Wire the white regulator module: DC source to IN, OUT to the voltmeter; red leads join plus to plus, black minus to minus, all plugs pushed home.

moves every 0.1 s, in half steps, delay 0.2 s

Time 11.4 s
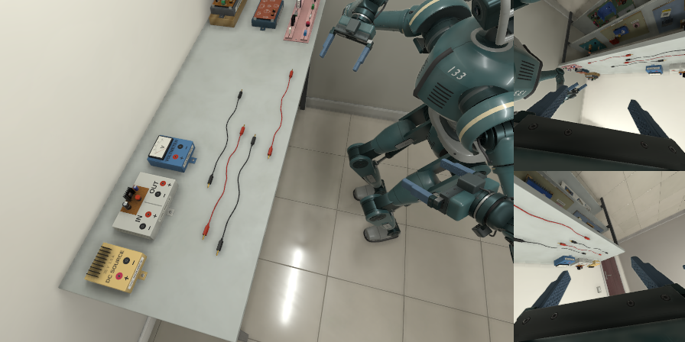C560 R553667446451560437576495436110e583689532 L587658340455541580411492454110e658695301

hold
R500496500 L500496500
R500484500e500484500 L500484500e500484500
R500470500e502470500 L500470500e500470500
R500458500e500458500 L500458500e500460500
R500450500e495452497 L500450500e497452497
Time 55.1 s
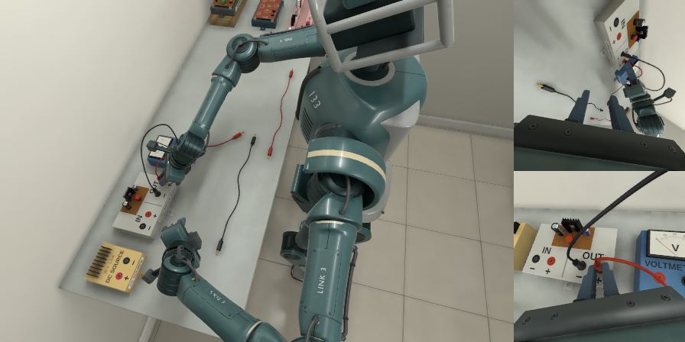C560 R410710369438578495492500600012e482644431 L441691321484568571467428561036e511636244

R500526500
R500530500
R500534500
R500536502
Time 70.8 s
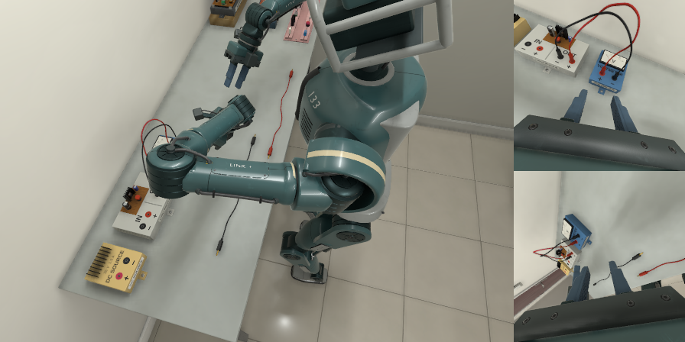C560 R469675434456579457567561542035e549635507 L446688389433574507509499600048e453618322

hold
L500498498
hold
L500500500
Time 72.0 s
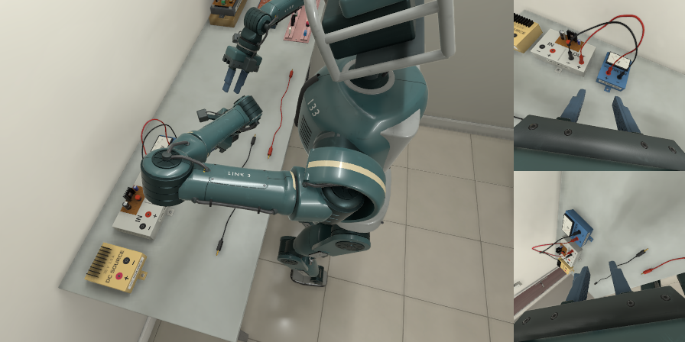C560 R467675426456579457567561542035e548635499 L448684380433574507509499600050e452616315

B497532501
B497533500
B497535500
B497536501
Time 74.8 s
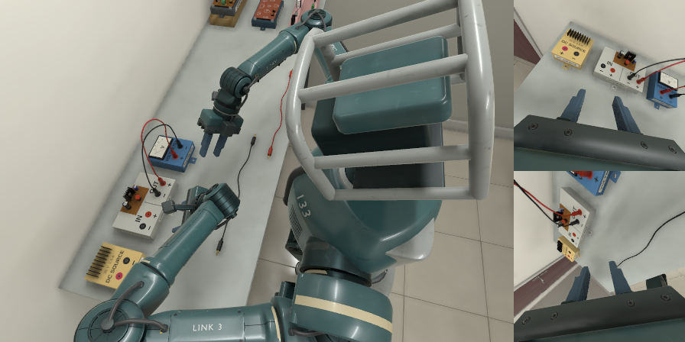C560 R454679366459579454574558533035e530637445 L435685323437576516507485599048e444618248

R518548414471530465500 L459510440545496471500
R523550413471530465500 L475510425542496466500
R520554416473528464500e449538471 L495508415539496461500
R515558421473526462500e452542467 L515506409535494458496
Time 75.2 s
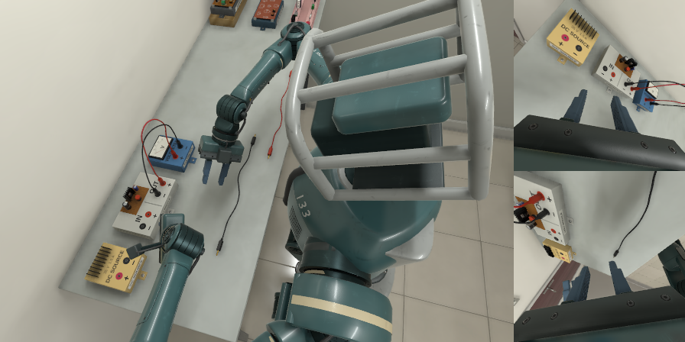C560 R458690347469577445592540504035e517645440 L426688310454579540497453588044e455626215

R508562426473526462500 L535504413530492457500
R502566433473524462500 L547506422526494456500
R498566442480518471500 L538508435521496459500
R496564450490510481500 L524510446514498464496
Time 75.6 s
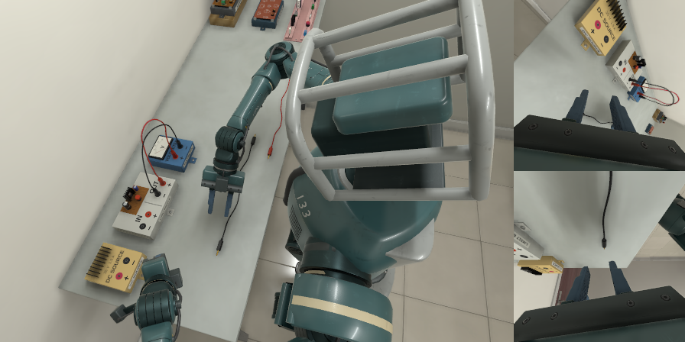C560 R459703331480573434598510480035e508656432 L433689291477578558475438574040e477630193

R497548467496504491500 L511510459507500475500
R498532481 L502510470502500488500
R497514493 L499506484501500496500
hold
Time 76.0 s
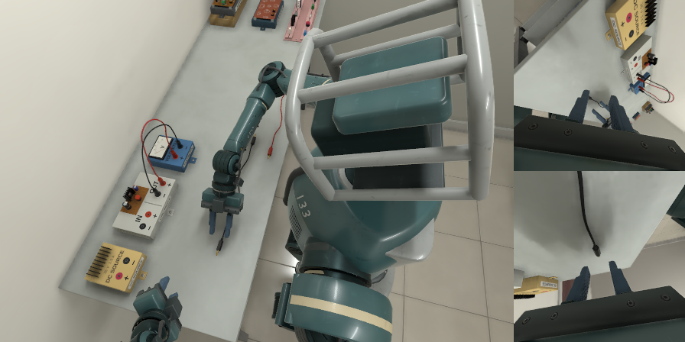C560 R459714322483571431597499475035e504664425 L436691282491576564462438569036e486633189

R500500502
hold
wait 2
R499504496500500500497
R498510491500502500495
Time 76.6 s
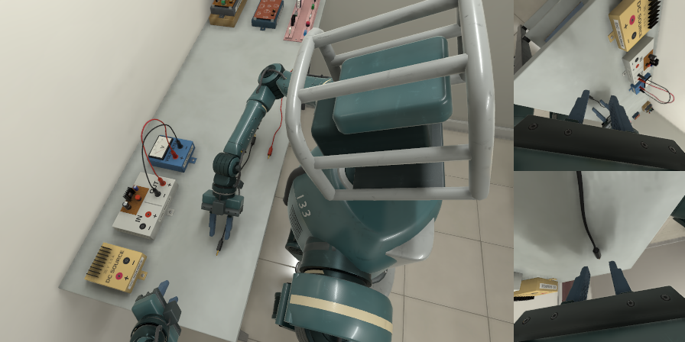C560 R459715322483571431597500475035e504664425 L436691281491576564462438569036e486633188

R495520485
R494526480500502502496
R495528485
R498526491
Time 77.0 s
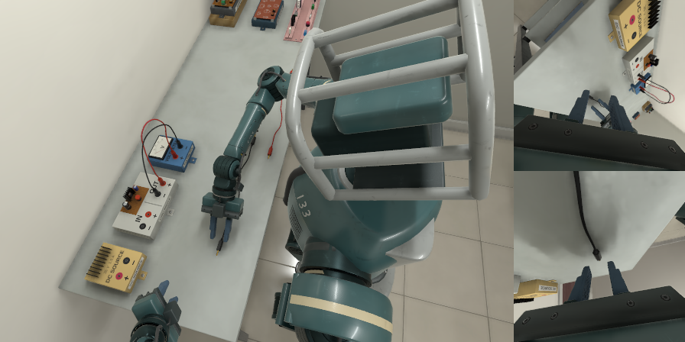C560 R458718320482571432597500475027e503667422 L436691281491576564462438569036e486633188

R499520496e495504493
R500514498
hold
hold
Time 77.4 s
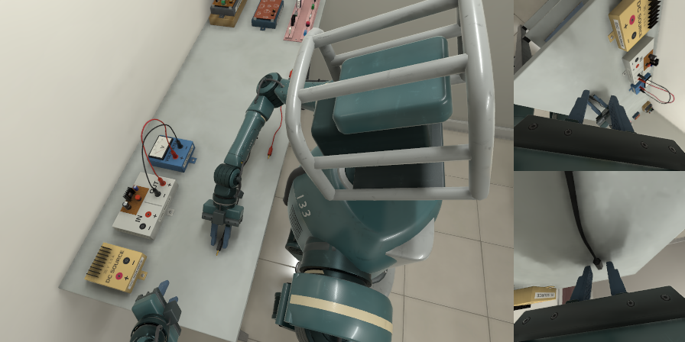C560 R457723318481570431597500474026e502669420 L436691281491576564462438569036e486633188

R500500500500500500474
hold
hold
hold
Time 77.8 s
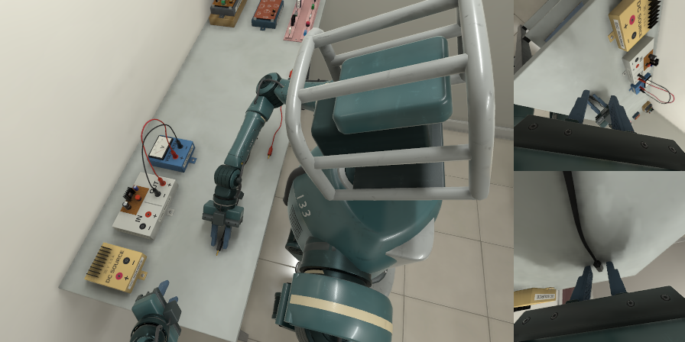C560 R457724318481570432597500474020e502669420 L436691281491576564462438569036e486633188

hold
hold
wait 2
R498486500
R494468499502500500500
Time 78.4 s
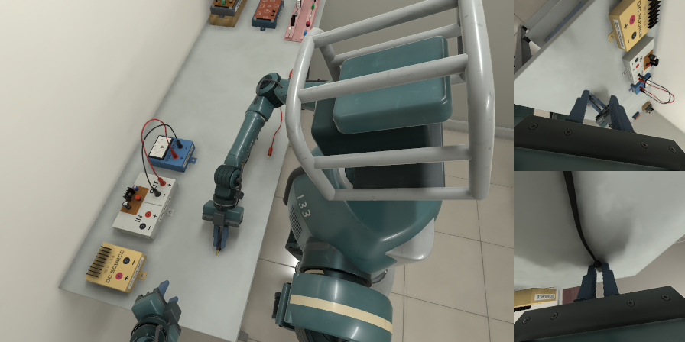C560 R457724318481570432597500474012e502669420 L436691281491576564462438569036e486633188

R482448498506494509500
R469436493510488521500
R459442491516480530500
R455454489520474539500
